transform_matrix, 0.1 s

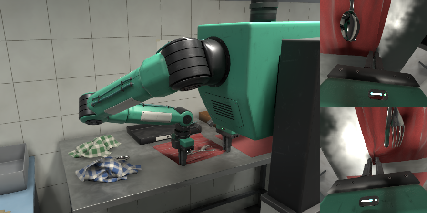R 389 -204 13, 0 0 -100, 100 0 0, 12. L 386 50 13, 1 -1 -100, -100 0 -1, 6. Base. Camera -508 642 567, 85 -46 -27, -48 -87 -3
right matrix: -0.004 1.000 -0.003 0.389 1.000 0.004 -0.002 -0.204 -0.002 -0.003 -1.000 0.013; gripper: 0.012
left matrix: -0.001 -1.000 0.006 0.386 -1.000 0.001 -0.007 0.050 0.007 -0.006 -1.000 0.013; gripper: 0.006
base: 0.000 0.000 0.000

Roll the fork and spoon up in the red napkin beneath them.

right matrix: -0.004 1.000 -0.005 0.389 1.000 0.004 -0.002 -0.205 -0.002 -0.005 -1.000 0.012; gripper: 0.009
left matrix: 0.001 -1.000 0.005 0.387 -1.000 -0.001 -0.008 0.049 0.008 -0.005 -1.000 0.013; gripper: 0.003
